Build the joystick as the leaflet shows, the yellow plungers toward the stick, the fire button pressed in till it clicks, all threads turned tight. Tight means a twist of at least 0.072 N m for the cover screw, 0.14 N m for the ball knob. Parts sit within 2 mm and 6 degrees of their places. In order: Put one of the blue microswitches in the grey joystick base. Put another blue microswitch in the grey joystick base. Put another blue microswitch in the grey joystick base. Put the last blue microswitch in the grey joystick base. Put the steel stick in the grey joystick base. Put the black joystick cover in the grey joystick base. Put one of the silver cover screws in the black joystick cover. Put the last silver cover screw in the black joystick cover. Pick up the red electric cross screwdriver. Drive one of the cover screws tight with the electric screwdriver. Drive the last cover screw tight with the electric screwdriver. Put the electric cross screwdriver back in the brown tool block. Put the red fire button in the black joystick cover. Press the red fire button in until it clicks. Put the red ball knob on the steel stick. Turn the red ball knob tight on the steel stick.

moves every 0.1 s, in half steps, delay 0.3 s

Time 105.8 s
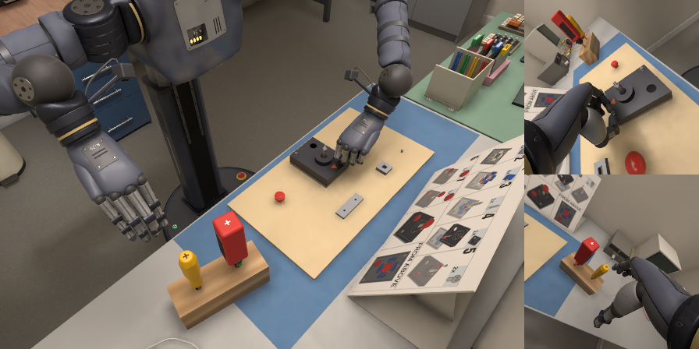C550 R445619334500600500571500429096t515488623i521606624m504606625r487607622l472604602e350588367 L544673404493600500570505571000t518466606i519445607m506457571r490460563l479460557e572604494

hold
hold
hold
L500500500500498500500
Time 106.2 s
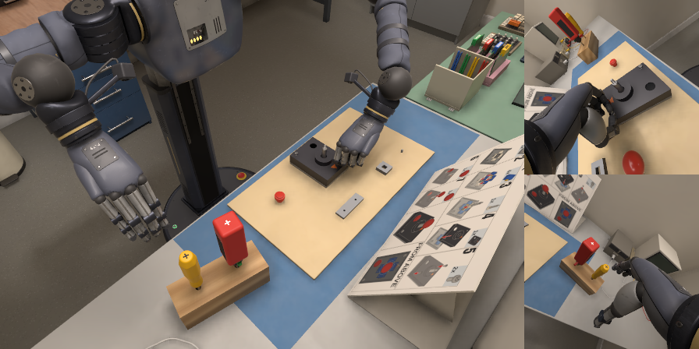C550 R445619335500600500571500429096t515488623i521606624m504606625r487607622l472604602e350588367 L544674404493600500570505571000t518466606i519445607m506457571r490460563l479460557e571605494

Lt500501500i500499500
Lt500503500i500498500
Lt500504500i499496500
L500498500500498500500t500505500i499495500
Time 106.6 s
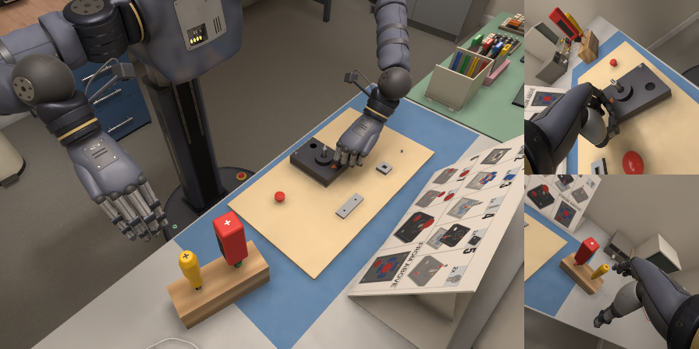C550 R445619335500600500571500429096t515488623i521606624m504606625r487607622l472604602e350588367 L544674404493600500569505572000t518466606i519445607m506457571r490460563l479460557e571605494

L500484500t500503500i499493500m500500502r500500502l500500501
L500470500t500501500l500500502
L500466500m500500502
L500470502m500500502r500500502
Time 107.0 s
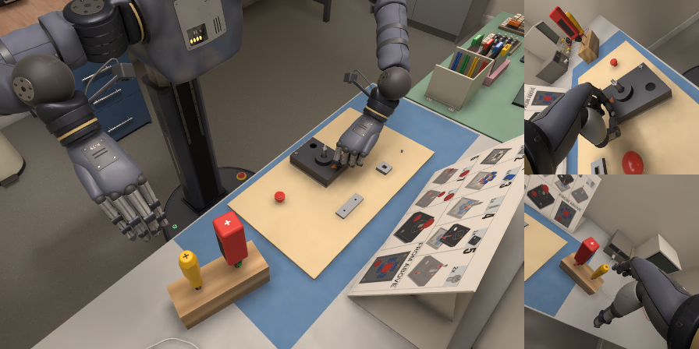C550 R445619335500600500571500429096t515488623i521606624m504606625r487607622l472604602e350588367 L544674404493600500569505572005t518470606i518442607m506457571r490460563l479460557e572604494

L500482500i500499500l500501501
L500494500
hold
hold
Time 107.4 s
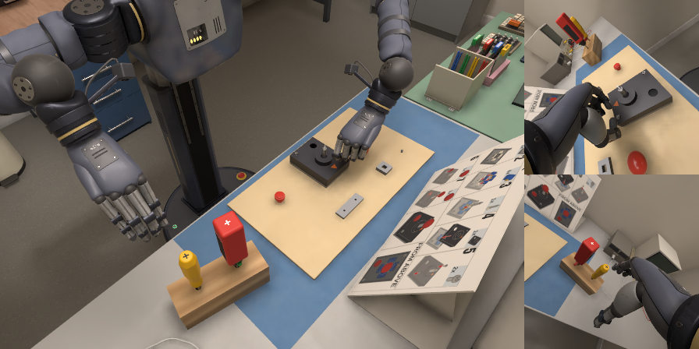C550 R445619335500600500571500429096t515488623i521606624m504606625r487607622l472604602e350588367 L544668404493600500569505573009t518471606i518437608m506457573r490460565l478460558e572602496

L500500500
Lt500502504i499496506m499500504r500500501
Lt500513514i499484516m499498520r500502512l501502505
Lt501529518i501469517m498478542r498489540l501499526
Lt499533513i503468510m498445545r496456554l497476546
Lt499528504i505475501m499446530r497439543l492441540
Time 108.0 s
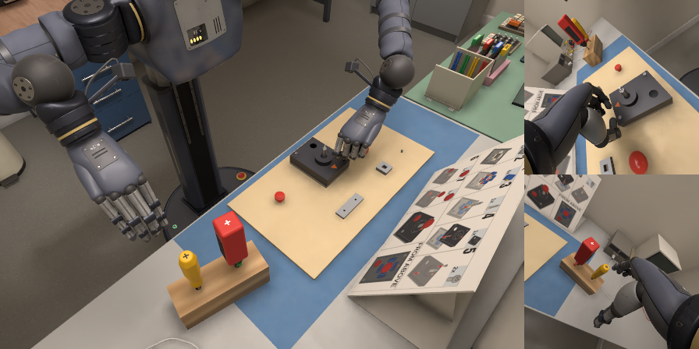C550 R445619335500600500571500429096t515488623i521606624m504606625r487607622l472604602e350588367 L544667404493600500569505573010t518471607i518435609m506457575r490460566l478461559e572601496

Lt497515499m500459510r499448517l492437518
Lt498508498m500481500r501473501l497460498
Lr500486497l500484493
hold
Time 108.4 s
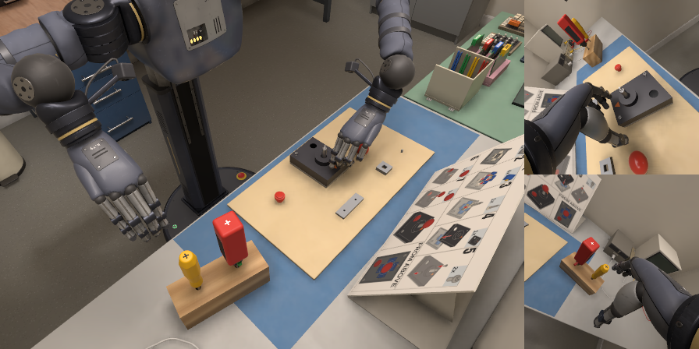C550 R445619335500600500571500429096t515488623i521606624m504606625r487607622l472604602e350588367 L544667404493600500569505573084t517505625i519399625m504413625r487425622l476440606e572601496

L498498498t500492501i500504501m500505500r500502499l500505502e500492494
L483490487496502496500t500483501i500512501m500513500r500512500l500510505
L463480474490504492500t500484501i500513501m500513500r500512500l500511505
L442470461487504487500t500487500i500512500m500512500r500512500
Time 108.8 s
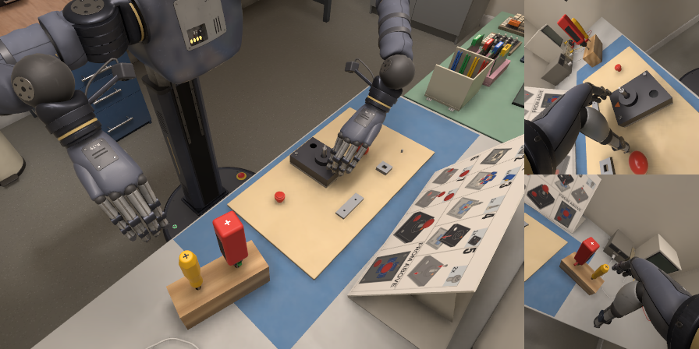C550 R445619335500600500571500429096t515488623i521606624m504606625r487607622l472604602e350588367 L544667404493600500569505573096t515512623i521394624m504394625r487394622l473399604e572601496

L428462450485506485500i500512500m500512500r500512500l500504501e494464452
L423458446483506483500t500495500i500501500m500501500r500506500l500501500
L423460444483506483500t500494500i500501500m500500501r500505500l500502500
L423460446483506483500t500499500i499500500m500501500r500503500l499500499
